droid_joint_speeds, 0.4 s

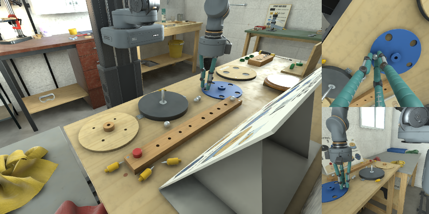R joints -2 -18 40 125 -5 19 16, 504 112 883, 0 0 -100, 0 100 0, 19. Torso joints 817. Base. Camera 911 -472 1213, -66 52 -54, 63 77 -3

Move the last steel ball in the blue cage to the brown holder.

[0.00, 0.00, -0.07, 0.01, -0.02, 0.07, -0.02, 0.92, 0.000, 0.000, 0.000, 0.000]
